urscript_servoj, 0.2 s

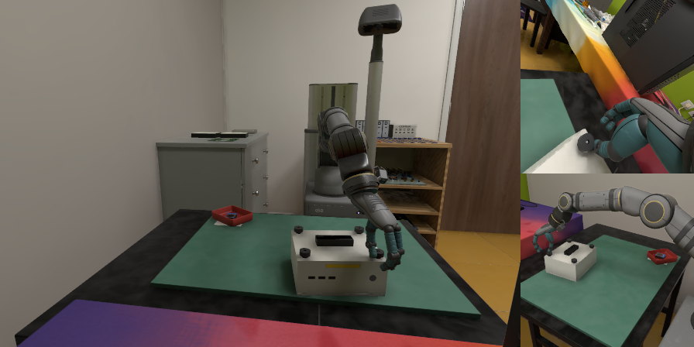R joints 6 55 13 48 7 44 -30, 695 54 760, 0 0 -100, 91 41 0, 27, tips 12 23 103, 20 62 105, 5 62 105. Torso joints 337. Base. Camera 1182 -65 1010, -96 -19 -21, -20 98 0
servoj([0.1009, 0.9635, 0.2190, 0.8348, 0.1304, 0.7669, -0.5162])
rq_move(171)
set_thumb([0.012, 0.023, 0.103])
set_index([0.020, 0.062, 0.105])
set_middle([0.005, 0.062, 0.105])
set_torso([0.337])
set_base([0.000, 0.000, 0.0000])

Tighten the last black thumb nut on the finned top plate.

servoj([0.1213, 0.8406, 0.2338, 1.0525, 0.1444, 0.6739, -0.5232])
rq_move(150)
set_thumb([0.011, 0.016, 0.105])
set_base([0.000, 0.000, 0.0001])
